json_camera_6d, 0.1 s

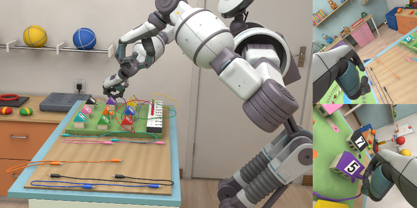R -225 -39 2234, 10 66 74, -97 -10 22, 0, tips 24 46 133, 28 65 136, 9 55 81. L -75 -116 1378, -5 96 29, 99 8 -9, 8, tips 24 -39 133, 26 -79 135, 9 -54 93. Base. Camera 688, 5 -96 -28
{"right": {"position": [-0.225, -0.039, 2.234], "rotation": [-0.224, 0.744, -0.629, -0.970, -0.105, 0.221], "gripper": 0.000, "thumb": [0.024, 0.046, 0.133], "index": [0.028, 0.065, 0.136], "middle": [0.009, 0.055, 0.081]}, "left": {"position": [-0.075, -0.116, 1.378], "rotation": [0.108, -0.280, 0.954, 0.993, 0.076, -0.090], "gripper": 0.008, "thumb": [0.024, -0.039, 0.133], "index": [0.026, -0.079, 0.135], "middle": [0.009, -0.054, 0.093]}, "base": [0.000, 0.000, 0.000]}

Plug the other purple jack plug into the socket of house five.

{"right": {"position": [-0.222, -0.044, 2.255], "rotation": [-0.223, 0.744, -0.630, -0.970, -0.104, 0.221], "gripper": 0.000, "thumb": [0.024, 0.050, 0.132], "index": [0.028, 0.062, 0.134], "middle": [0.009, 0.055, 0.081]}, "left": {"position": [-0.075, -0.116, 1.378], "rotation": [0.108, -0.279, 0.954, 0.993, 0.077, -0.090], "gripper": 0.008, "thumb": [0.024, -0.038, 0.133], "index": [0.026, -0.079, 0.135], "middle": [0.008, -0.055, 0.092]}, "base": [0.000, 0.000, 0.000]}
